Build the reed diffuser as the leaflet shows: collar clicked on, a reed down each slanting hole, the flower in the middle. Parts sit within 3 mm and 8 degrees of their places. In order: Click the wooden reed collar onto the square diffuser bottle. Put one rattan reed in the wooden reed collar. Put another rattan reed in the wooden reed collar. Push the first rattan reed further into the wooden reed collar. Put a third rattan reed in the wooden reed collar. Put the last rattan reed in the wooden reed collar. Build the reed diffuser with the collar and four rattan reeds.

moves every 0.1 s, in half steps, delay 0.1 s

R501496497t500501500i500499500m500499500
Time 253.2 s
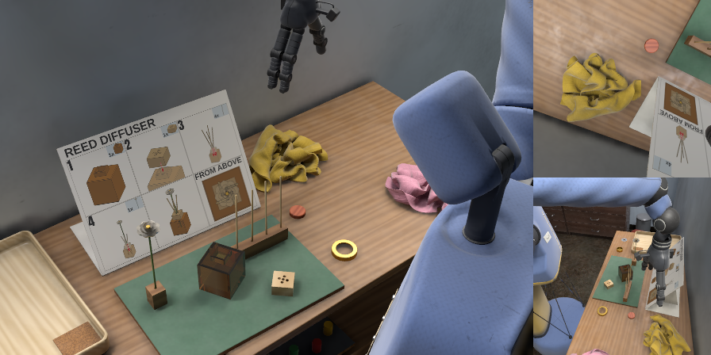C540 R523727616500600500444500417152t500408677i515590678m485590678e628618581

R508500494t500509500i500491500m500491500
R522504486500498500500t500512500i500488500m500488500
R542510477500496500500t500511499i500489499m500489499
R561514470500496500500t500508499i500490499m500490499
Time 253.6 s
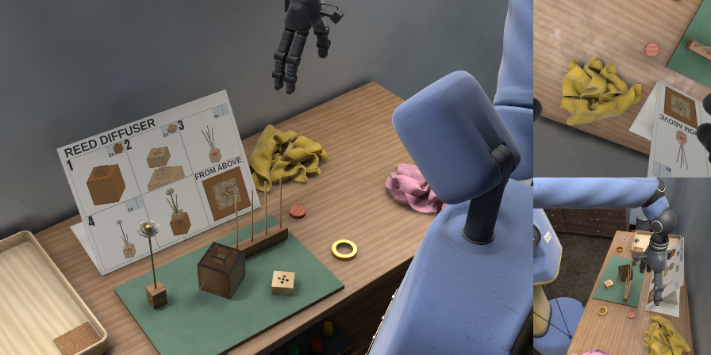C540 R528729614500600499445500416136t500420677i515578678m485578678e633619581

R578518463500494500500t500507500i500489500m500489500
R586524457500492500500t500506500i500488500m500488500
R591526454502492499500t500506500i500488500m500488500
R589524455502494499500t500507500i500488500m500488500
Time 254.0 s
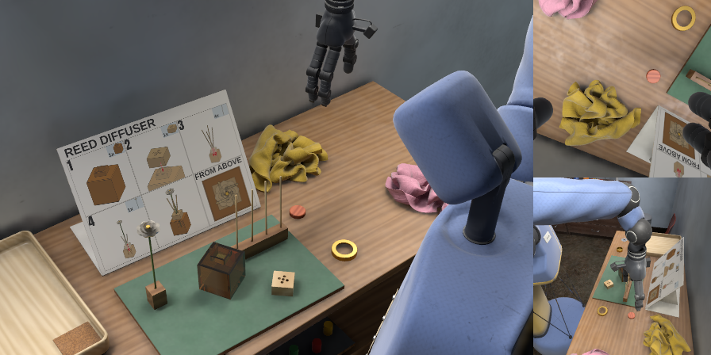C540 R547735605499600500450500413114t500428677i515565678m485565678e653627580

R584522458499494498500t500508500i500488500m500488500e580526479
R578522463499494498500t500508500i500488500m500488500e566504461
R560516468499494498500t500509500i500488500m500488500e553504467
R542508477t500509500i500489500m500489500e535502475
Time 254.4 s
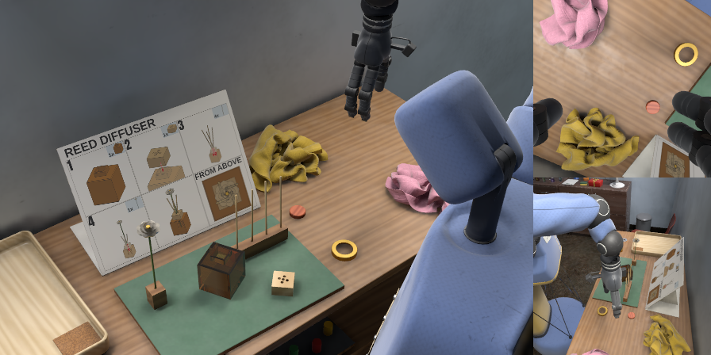C540 R562739598499600500454500411093t500436677i515552678m485552678e667630575

R523504487t500510500i500495500m500495500e515492480
R508500494t500510500i500496500m500496500
Rt500510500
Rt500501500
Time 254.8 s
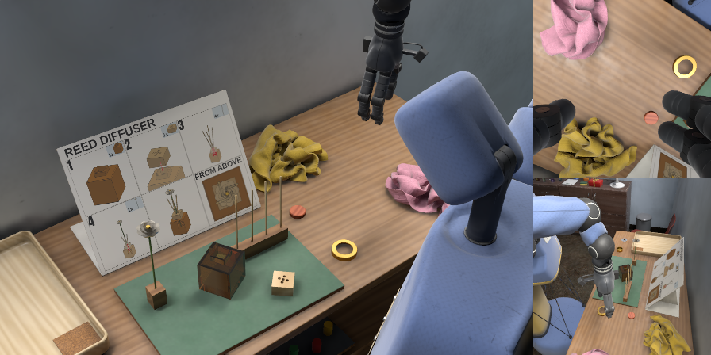C540 R567741596500600500455500411072t500450677i515544678m485544678e672629571

Rt500509499i500491499m500491499
Rt500504500i500499500m500499500
Rt500505500
R502494495
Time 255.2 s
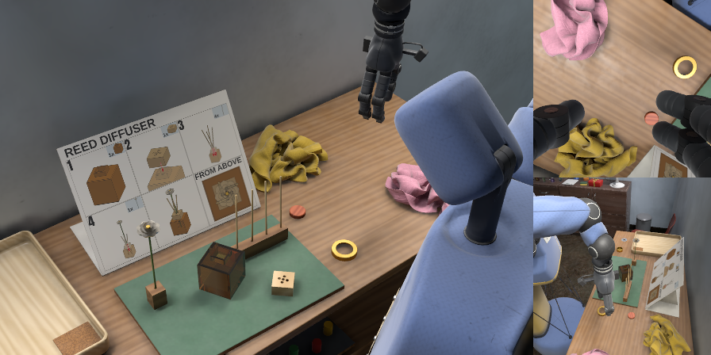C540 R567741596500600500454500411062t500455676i515540678m485540678e672629571

R501494493
hold
hold
hold
B499502503
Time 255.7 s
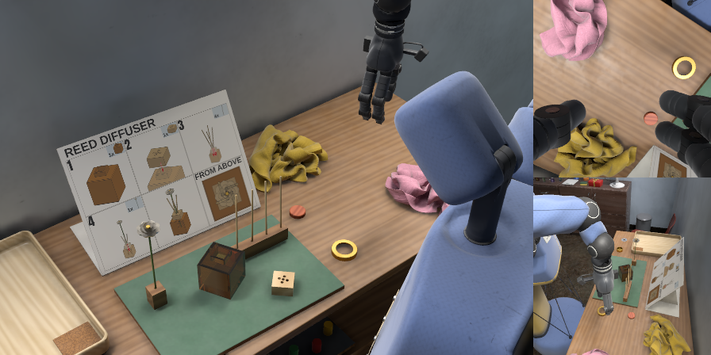C540 R567740595500600500454500411064t500456677i515542678m485542678e672629570

R501496497 B494511512
B488523525
B482534538
B476543548
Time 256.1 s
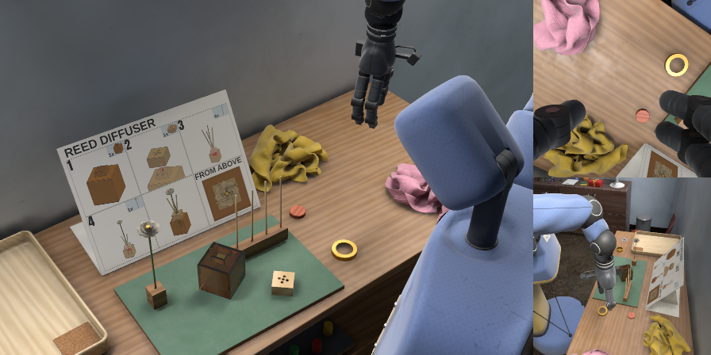C540 R560741590500600499458499409064t500456677i515542678m485542678e666628568

B472549555
B471551558
B472550556
B475545550
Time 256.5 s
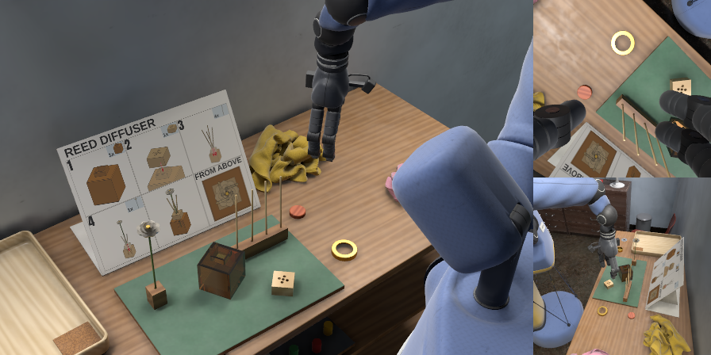C540 R529740554500600500475500403064t500456677i515542678m485542678e635628551

B479538543
B485528532
B492516518
hold
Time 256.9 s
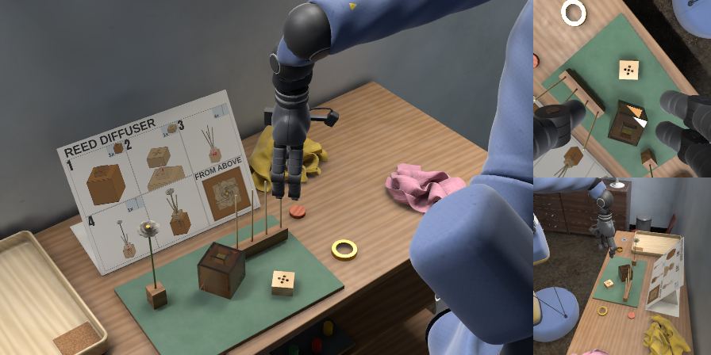C540 R514740529500600500487500401064t500456677i515542678m485542678e621629541

hold
hold
hold
hold
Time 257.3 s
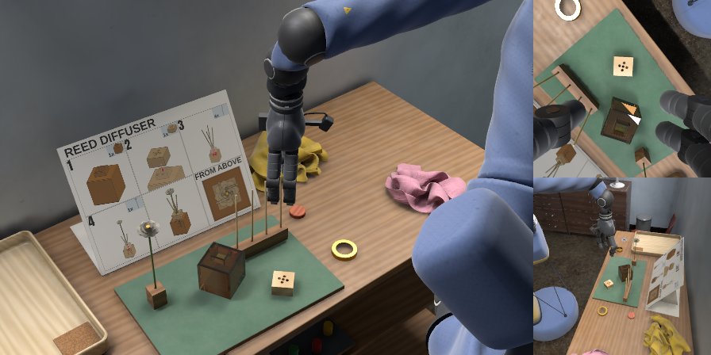C540 R513741530500600500487500401064t500456677i515542678m485542678e621629541

hold
hold
hold
R501514497
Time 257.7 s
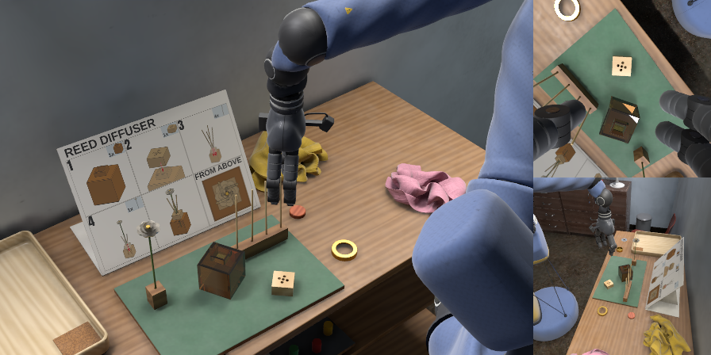C540 R513740529500600500487500401064t500456677i515542678m485542678e621629541

R503532497
R503556497
R501578497
R501596497
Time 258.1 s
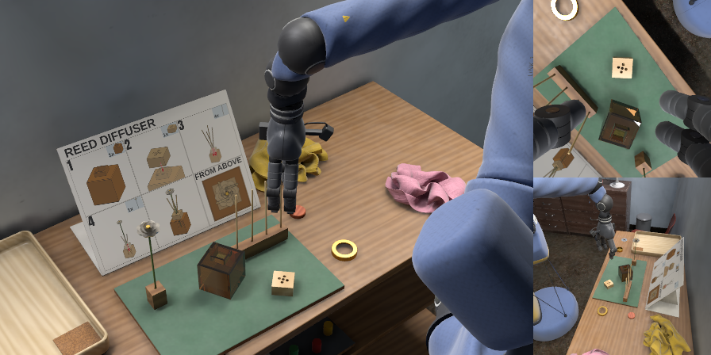C540 R514750529500600500487500401064t500456677i515542678m485542678e617635547

R502602499
R504602498501498502500
R503602497
R503598497e470558540
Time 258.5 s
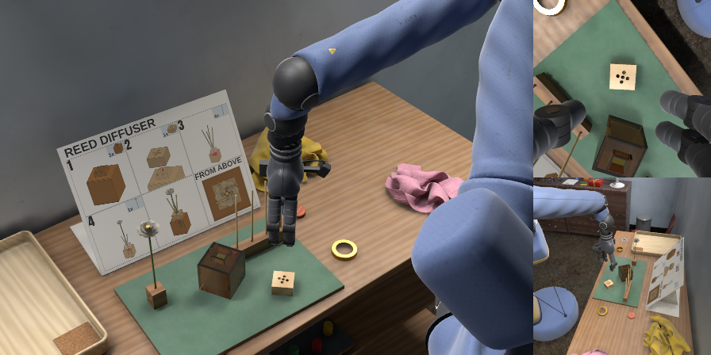C540 R514774529500600500488500401064t500456677i515542678m485542678e610648557

R501584497e473550532
R503562497e480546524
R504540498
R501516497
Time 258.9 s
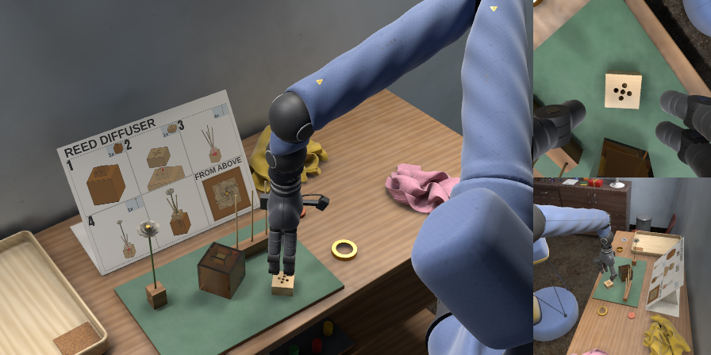C540 R514790529500600500488500401064t500456677i515542678m485542678e605655562

hold
hold
R501496497
R501500497
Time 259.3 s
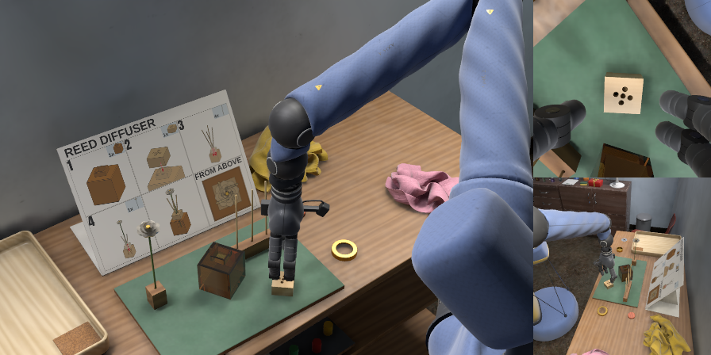C540 R514792529500600500488500401064t500456677i515542678m485542678e605657563

R499510498
R499520498
R498534496500498500500
R498544496
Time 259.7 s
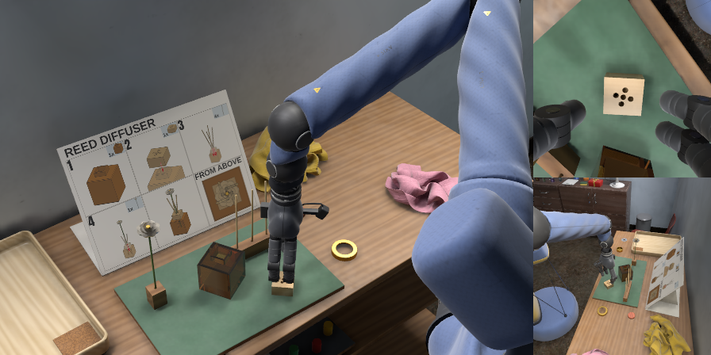C540 R514795529500600500488500401064t500456677i515542678m485542678e604659564

R500544496502500499500
R501540497
R501534497
R501526497
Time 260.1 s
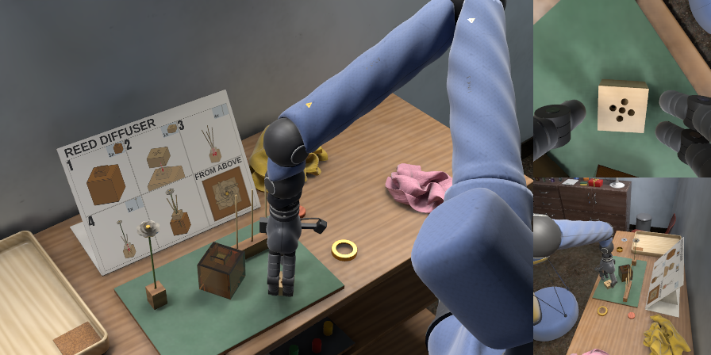C540 R513806529500600500489500401064t500456677i515542678m485542678e598666568

R501512497
hold
hold
hold
hold
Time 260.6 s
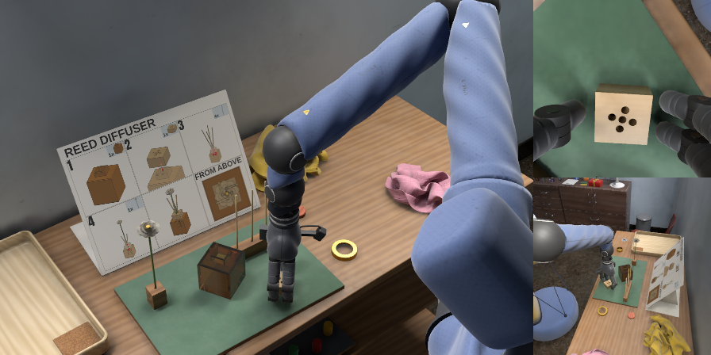C540 R513809529500600500489501401064t500456677i515542678m485542678e598668568

hold
R499498498
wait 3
Rt500508500i500492500m500492500
Rt500512500i500488500m500488500
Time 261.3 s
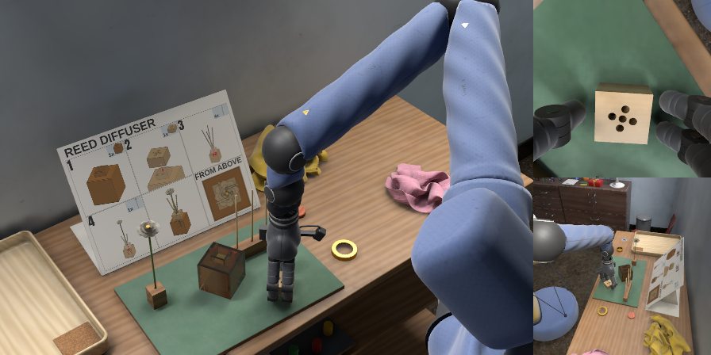C540 R513809529500600500489500401064t500456677i515542678m485542678e597668568

Rt500512500i500488500m500488500
Rt500504499i500497499m500497499
Rt500513496i500491497m500491497
Rt500524491i500482494m500482494
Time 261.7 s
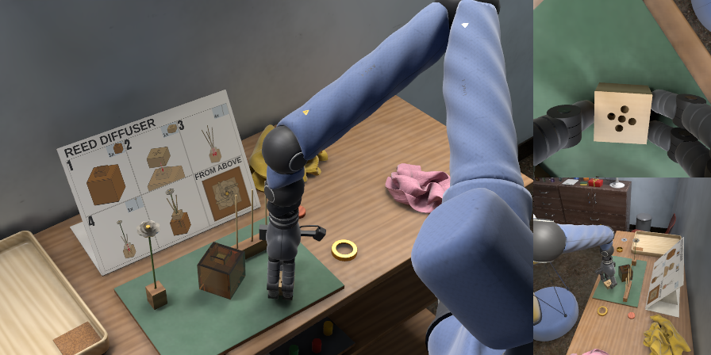C540 R513809529500600500489500401043t500467676i515532677m485532677e597668568

Rt500532487i500475492m500475492
hold
Rt500531488i500474492m500474492
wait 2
R501482497
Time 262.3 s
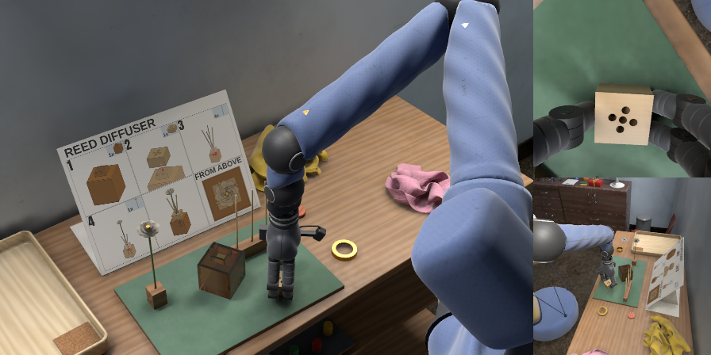C540 R513809529500600500489500401040t500469675i515531677m485531677e597668568

R500466496500498500500
R495454498500492500500
R488450499500486500500
R478454499500478500500
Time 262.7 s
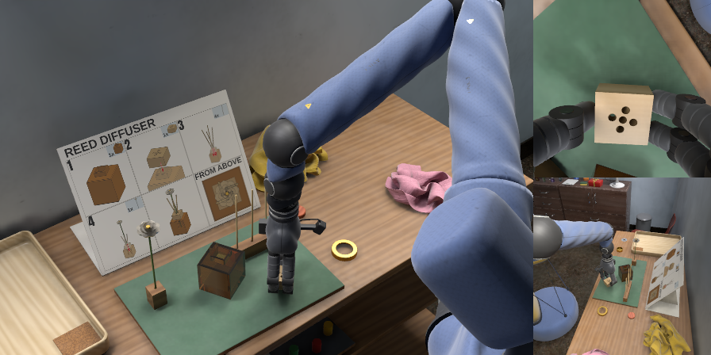C540 R513803529500600500492500400040t500469675i515531677m485531677e599664567

R471460500500468500500
R470462501500464500500
R470462502500466500500
R470462502500466500500e480468485
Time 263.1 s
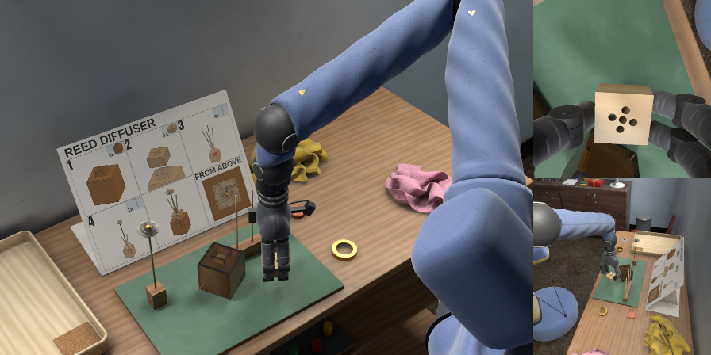C540 R507795529500600500514500401040t500469675i515531677m485531677e596657564

R470462501500466500500e480470485
R470464501500466500500
R470470501500466500500
R470474501501464502500
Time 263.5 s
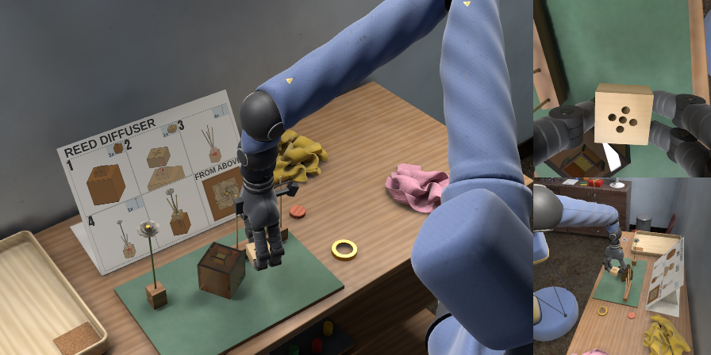C540 R499786531501600500542500409039t500469675i515531677m485531677e590648559

R470478502501466502500
R470480502500466500500
R471486500500466500500
R470488501501466502500
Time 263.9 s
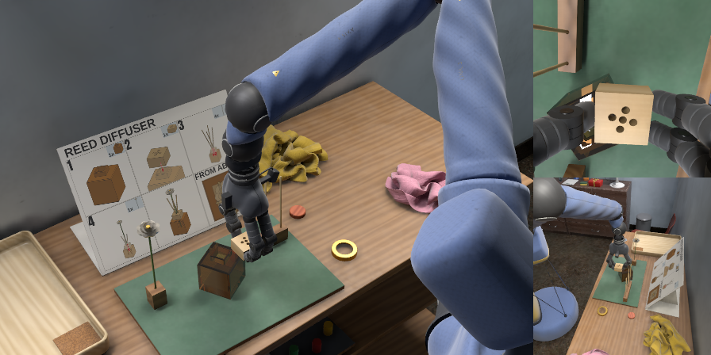C540 R492782531501600500565500424039t500469675i515531677m485531677e584643557

R470490501501466502500
R470488501501466502500
R472488502500466500500
R474490501500468500500
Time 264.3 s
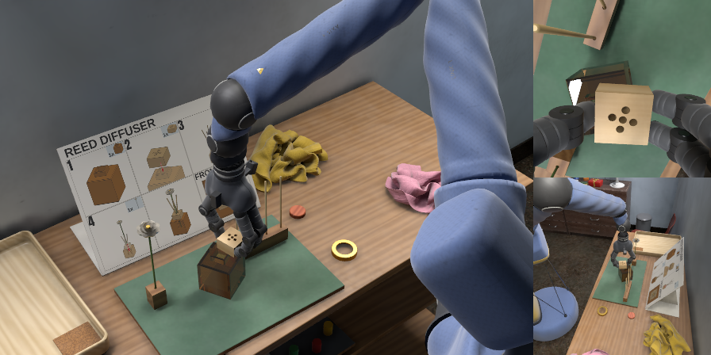C540 R486781532500600500581500441039t500469675i515531677m485531677e579641555

R476494500501474502500
R487504499501484502500
R497512499500492500500
R501508497
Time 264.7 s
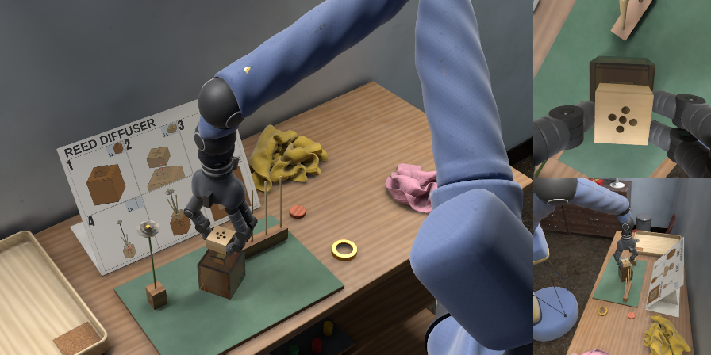C540 R481781533500600500591500459039t500469675i515531677m485531677e573639553

hold
hold
R501496497
hold
R499502498
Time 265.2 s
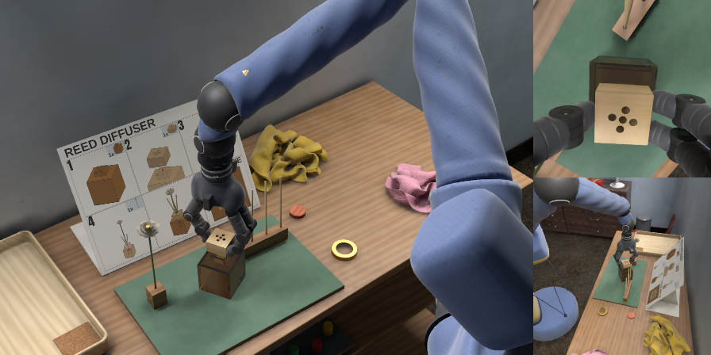C540 R480782533500600500591500459039t500469675i515531677m485531677e573639553

R499506498498500501500
R501508497497500499500
R502508499
R499508498
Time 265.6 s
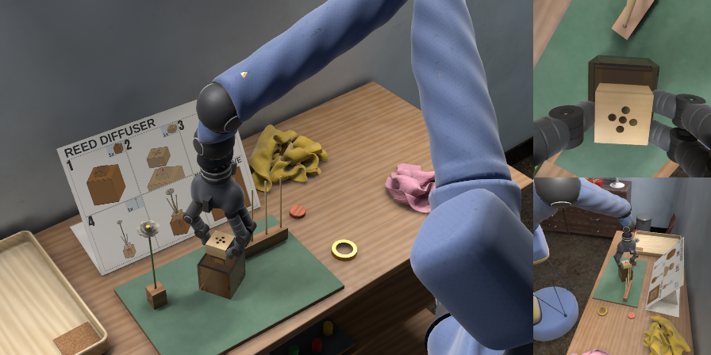C540 R480784533501600499591499459039t500469675i515531677m485531677e572641554

R501508497
R501508497
R501508497
R501508497
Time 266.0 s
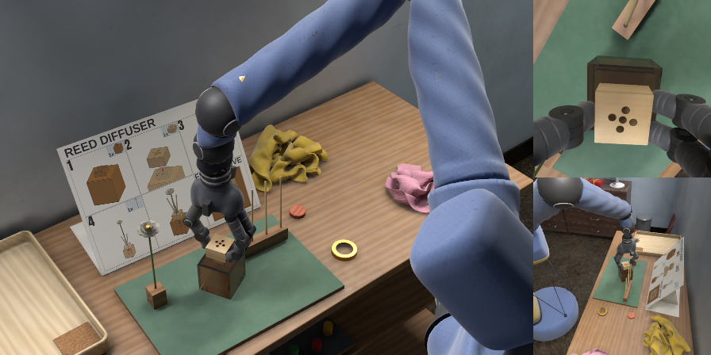C540 R480787533500600499591499459039t500469675i515531677m485531677e571642555

R501506497
R501506497
R501508497
R502508499
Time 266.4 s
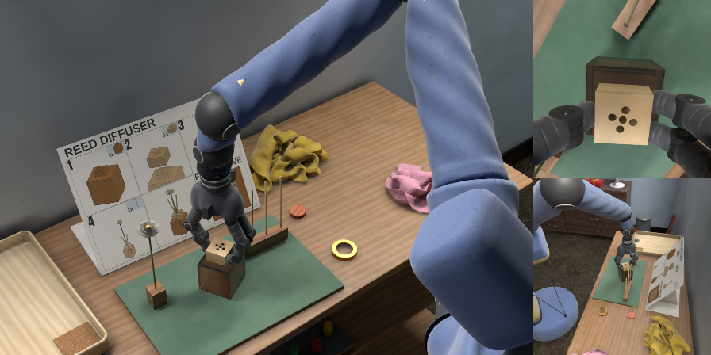C540 R480789533501600499591499459039t500469675i515531677m485531677e570643555

R502508499
R501512497
R502516499
R502522499
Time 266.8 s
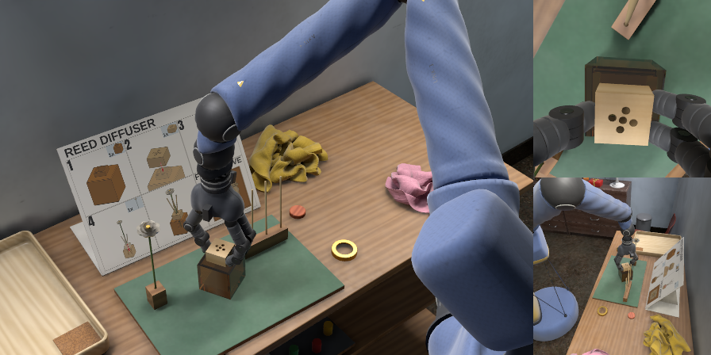C540 R480790533500600499591499459039t500469675i515531677m485531677e569643555

R502498499
R501496497
hold
hold
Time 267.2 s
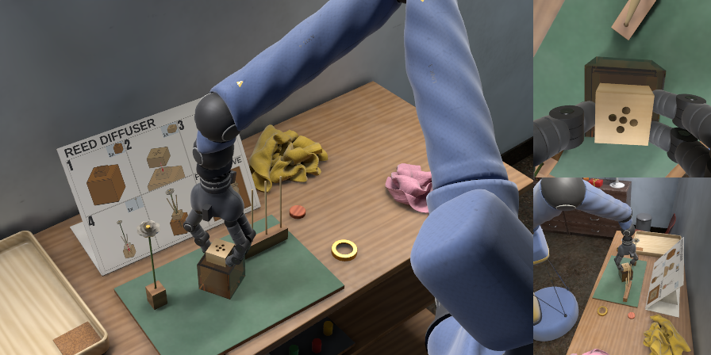C540 R480790533501600499591499459039t500469675i515531677m485531677e569643555

hold
hold
R501494497
R501492497
hold
hold
hold
R501496497
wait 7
Rt500522492i500482495m500482495
Rt500507498i500495499m500495499
Rt500499500i500501500m500501500
Rt500498500i500502500m500502500
R501498497t500497500i500503500m500503500
Rt500497500i500503500m500503500
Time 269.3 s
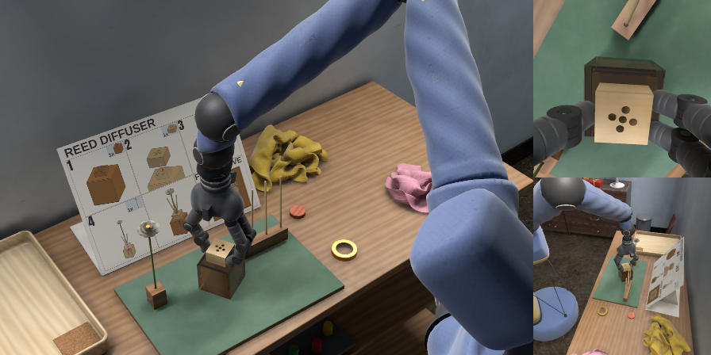C540 R480789533501600499591499459046t500466676i515534678m485534678e569643555

hold
Rt500498500i500502500m500502500
R502492499t500498500
R501478497t500498500i500501500m500501500
R503464497t500498501
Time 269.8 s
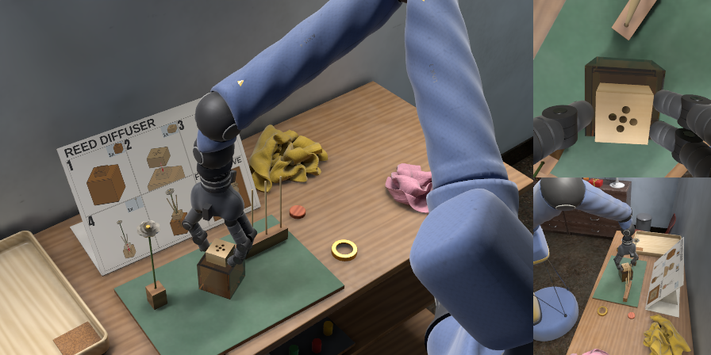C540 R480788533500600499591499459051t500463676i515536678m485536678e570642555

R503460497i500501500m500501500
R503466497
R501480497
hold
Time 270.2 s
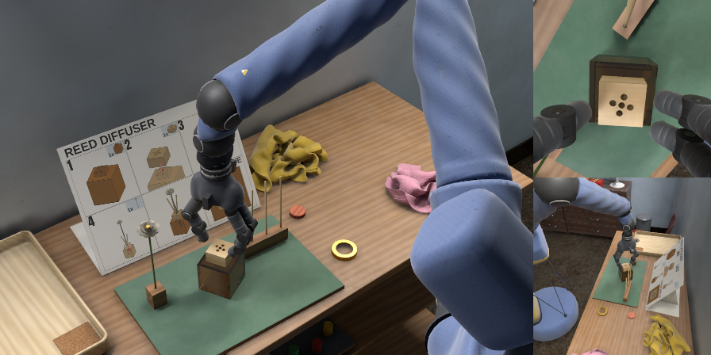C540 R480781532500600499591499459053t500461677i515537678m485537678e573639553

hold
R501496497
hold
hold
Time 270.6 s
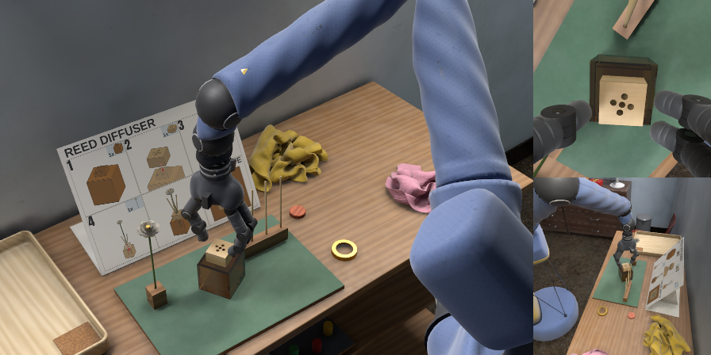C540 R480781532500600499591499459053t500461677i515537678m485537678e573639553

hold
R502494499t500501500
R504486505500498500500t500509500i500492500m500492500
R510476513t500512500i500489500m500489500
R515462524502496499500t500512500i500489500m500489500
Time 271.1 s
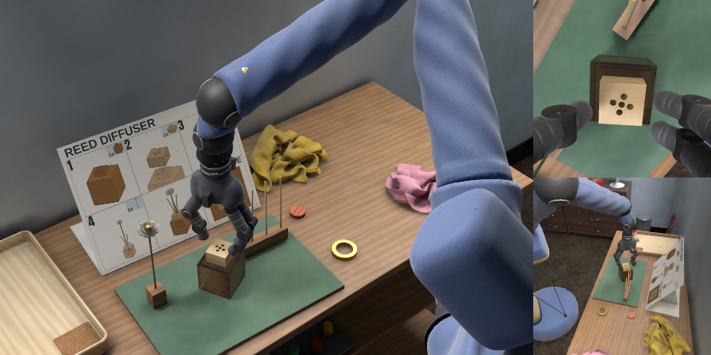C540 R481780534501600499592499460045t500466677i515534678m485534678e576639553

R517450532501494497500t500512500i500489500m500489500
R520438539503494497500t500505500i500490500m500490500
R523432547503494497500t500505500i500496500m500496500
R522436543503494497500t500503500i500496500m500496500
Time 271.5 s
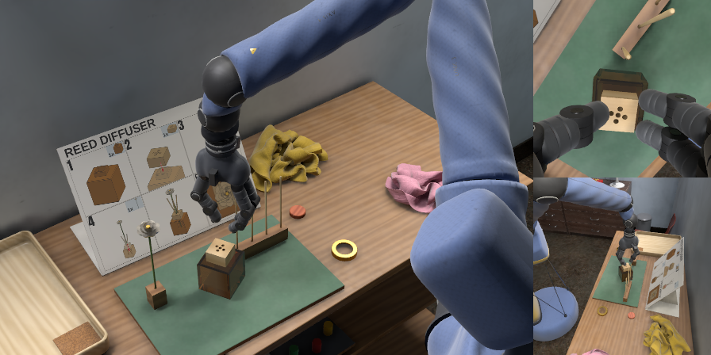C540 R484770540502600500593498463022t500478677i515522678m485522678e582635551

R518448536503494497500t500504499i500499500m500499500
R512474521t500510496i500493498m500493498
R506496508t500502500i500499500m500499500
Rt500506498i500495498m500495498
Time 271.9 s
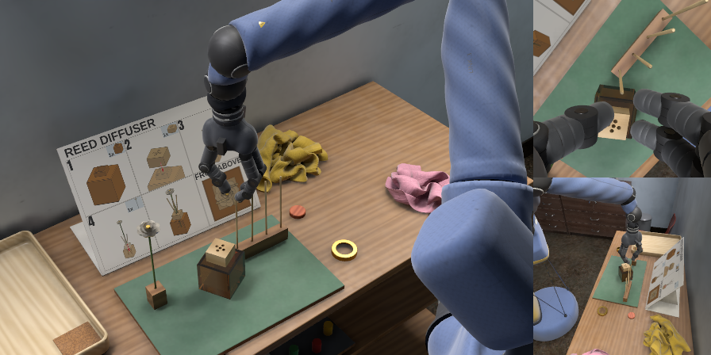C540 R488760549503600501594497467009t500485675i515517677m485517677e588631548

Rt500498502i500501501m500501501
R503498497t500496501
Rt500495502
hold
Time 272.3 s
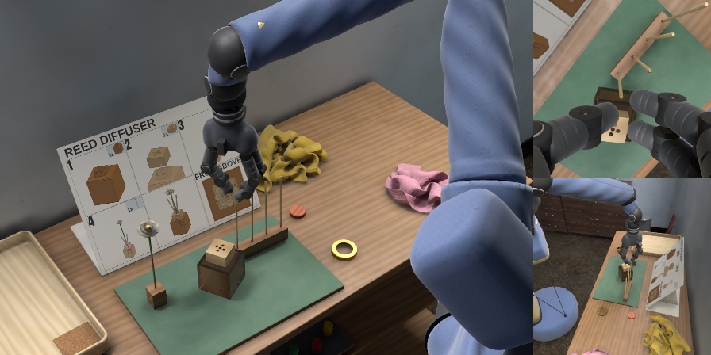C540 R488761549503600501594497467011t500483676i515517677m485517678e587631548

hold
hold
R501498497
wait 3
R502504504
R502514510
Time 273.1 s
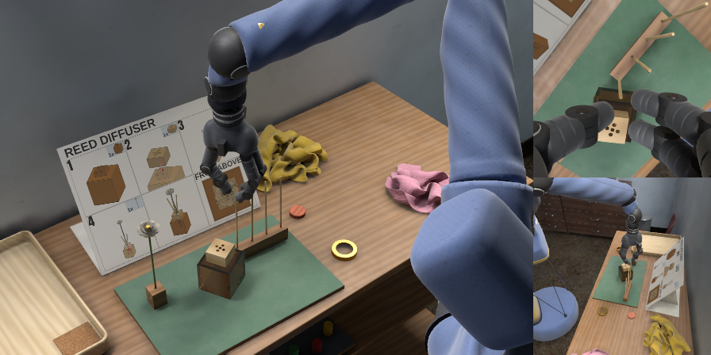C540 R488761549503600501594497467013t500481677i515517678m485517678e587631548

R502524510
R501530506
R501528502
R501520497
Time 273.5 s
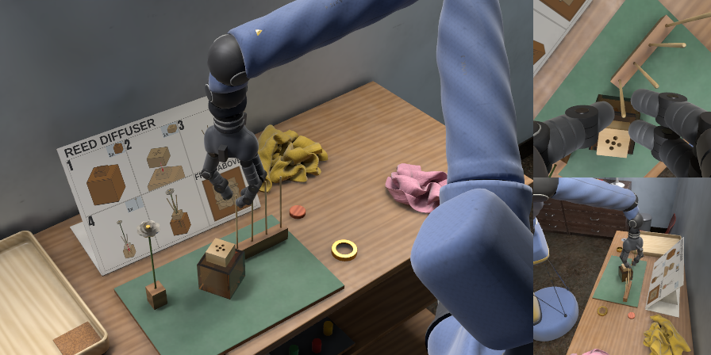C540 R488768552504600501594497467013t500481677i515517678m485517678e585634551

hold
R501500497
hold
hold
R500496489
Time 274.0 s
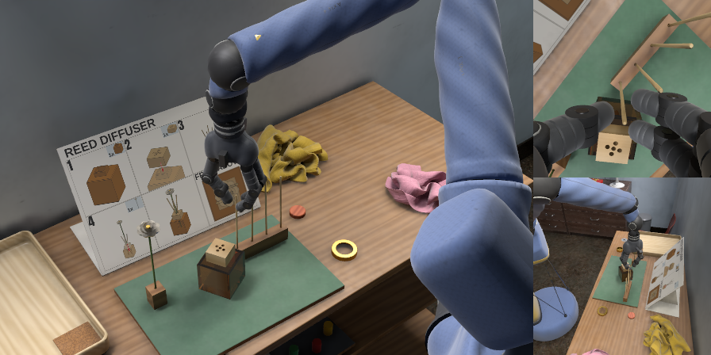C540 R488770552504600501594497467013t500481677i515517678m485517678e585635551

R499496483
R501496487
hold
R503496497
